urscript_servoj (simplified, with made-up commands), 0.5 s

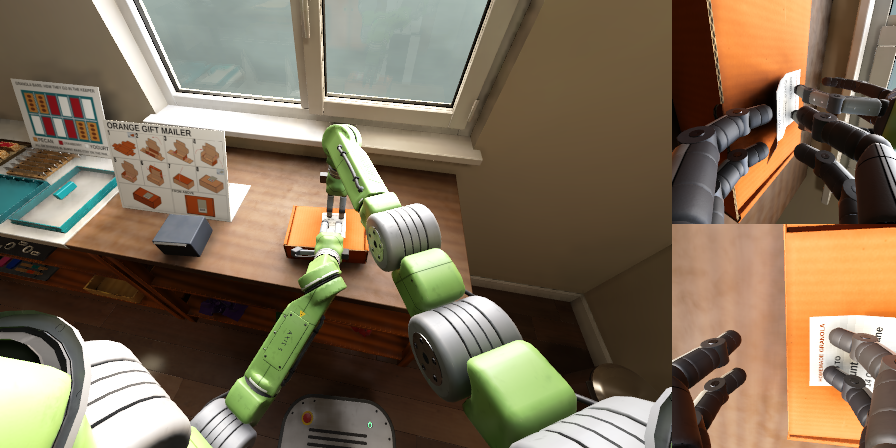R joints -23 55 25 14 33 -104 -125, 681 57 97, 12 6 -99, -99 -1 -12, 72, tips 18 -43 147, 18 45 147, -18 43 147, -18 -43 147. L joints -30 -29 43 100 -10 -72 -128, 548 57 113, 87 1 -50, 50 1 87, 19, tips 18 17 147, 18 -17 147, -18 -21 147, -18 17 146. Torso joints 724. Base. Head 5 51. Camera 108 7 705, 63 6 -78, 9 -100 0
right: servoj([-0.3990, 0.9641, 0.4399, 0.2364, 0.5748, -1.8151, -2.1847])
right: rq_move(109)
right: set_thumb([0.018, -0.043, 0.147])
right: set_index([0.018, 0.045, 0.147])
right: set_middle([-0.018, 0.043, 0.147])
right: set_ring([-0.018, -0.043, 0.147])
left: servoj([-0.5238, -0.5044, 0.7450, 1.7494, -0.1791, -1.2608, -2.2310])
left: rq_move(217)
left: set_thumb([0.018, 0.017, 0.147])
left: set_index([0.018, -0.017, 0.147])
left: set_middle([-0.018, -0.021, 0.147])
left: set_ring([-0.018, 0.017, 0.146])
set_torso([0.724])
set_base([0.000, 0.000, 0.0000])
set_head([0.0901, 0.8900])

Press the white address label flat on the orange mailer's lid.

right: servoj([-0.3965, 0.9253, 0.4441, 0.2610, 0.5610, -1.7781, -2.2056])
right: rq_move(111)
right: set_index([0.018, 0.044, 0.148])
left: servoj([-0.4367, -0.6405, 0.8440, 1.8662, 0.0345, -1.4359, -2.3164])
left: rq_move(147)
left: set_thumb([0.018, 0.037, 0.147])
left: set_index([0.018, -0.037, 0.147])
left: set_middle([-0.018, -0.037, 0.147])
left: set_ring([-0.018, 0.037, 0.147])
set_base([0.000, 0.000, 0.0002])
set_head([0.0877, 0.8894])
